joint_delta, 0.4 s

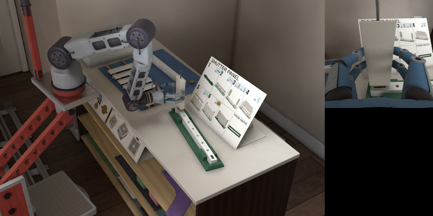R joints 57 63 133 -39 -102 81, 655 -360 159, 94 -33 0, -33 -94 -1, 55, tips 19 -35 146, 18 36 146, -18 36 146, -18 -35 146. Torso joints 494. Base. Camera -586 -1760 1404, 51 63 -58, 78 -63 0

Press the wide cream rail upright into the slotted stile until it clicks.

R500523487498492494485t500529491i500457484m500457484r500541485 B500500500
